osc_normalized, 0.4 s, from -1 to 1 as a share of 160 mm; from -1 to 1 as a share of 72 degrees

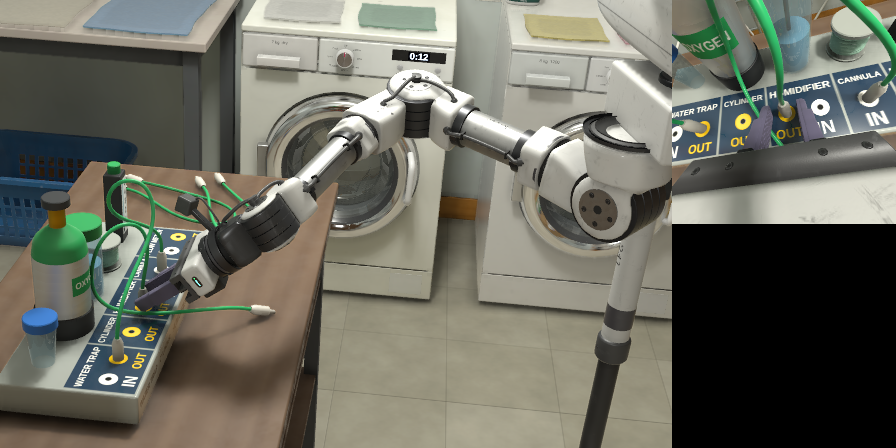R 908 -68 911, 76 -21 -61, -25 -97 2, 34. Base. Camera 894 1297 1735, -17 -87 -46, -99 16 5

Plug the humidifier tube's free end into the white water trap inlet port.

[-0.045, 0.004, 0.020, 0.004, 0.003, 0.000, 0.39, 0.000, 0.000, 0.000]
